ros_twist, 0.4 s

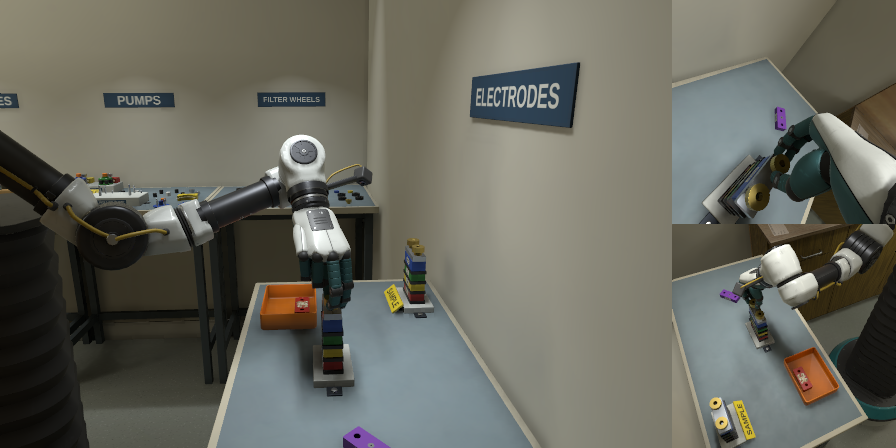R 520 -415 139, 2 0 -100, -19 -98 0, 18, tips 14 30 124, 24 62 125, 6 63 124, -10 43 56, -22 42 51. Base. Camera 196 -998 432, 48 84 -26, 87 -49 0

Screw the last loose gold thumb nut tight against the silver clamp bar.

twist: {linear: {x: -0.001, y: 0.000, z: 0.002}, angular: {x: 0.01, y: 0.01, z: -0.17}}
gripper: {position: 0.003}
thumb: {thumb_x: 0.000, thumb_y: 0.000, thumb_z: 0.000}
index: {index_x: 0.000, index_y: 0.000, index_z: 0.000}
middle: {middle_x: 0.000, middle_y: 0.000, middle_z: 0.000}
ring: {ring_x: 0.000, ring_y: 0.000, ring_z: 0.000}
little: {little_x: 0.000, little_y: 0.000, little_z: 0.000}
cmd_vel: {linear: {x: 0.000, y: 0.000}, angular: {z: 0.000}}
